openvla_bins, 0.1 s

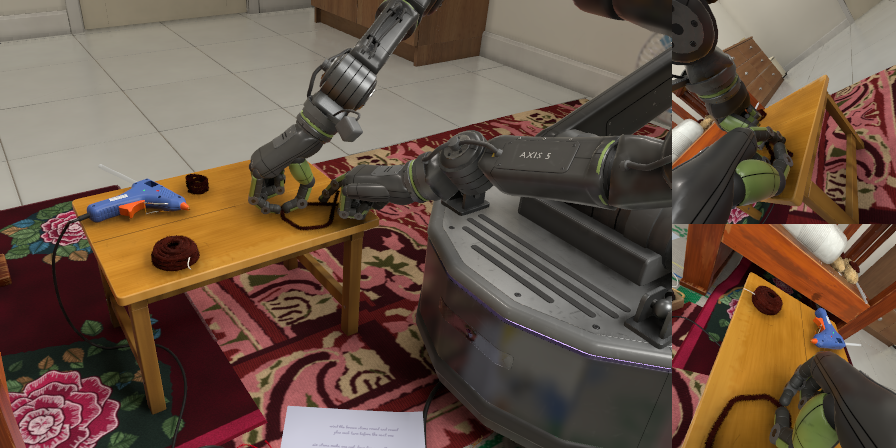R -87 -16 926, -2 85 52, -98 8 -18, 0, tips 18 34 107, 19 51 108, 6 45 62, -10 43 56, -22 41 51. L 27 0 925, -33 72 61, 83 53 -17, 0, tips 33 -78 95, 29 -110 121, 5 -40 64, -10 -37 59, -22 -37 55. Camera 711, 2 -85 -52

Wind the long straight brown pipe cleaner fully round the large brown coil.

127 128 127 126 155 144 0 128 128 128 128 128 128 128 128 128 128 128 128 128 128 128 128 128 128 128 128 128 0 128 128 128 128 128 128 128 128 128 128 128 128 128 128 128
